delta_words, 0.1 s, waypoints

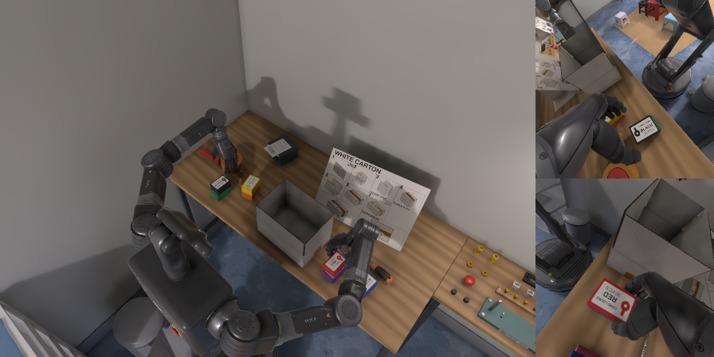R 231 1380 687, 6 95 -31, -71 26 65, 52, tips 15 14 124, 21 81 125, 4 81 125, -12 75 122, -28 77 109. L -249 1276 1097, -30 95 6, -65 -25 71, 76, tips 15 -1 124, 21 -92 126, 4 -92 126, -12 -92 122, -28 -94 107. Base. Camera 2273, -3 78 62, 100 3 0

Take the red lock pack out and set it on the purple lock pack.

R down 25 tipaway 1 ccw 1 close 14t499504499i500497500m500498500r500500500l500500500 L right 0 tipaway 0 close 1t500500500i500500500m500500500r500500500l500501500 B500500500
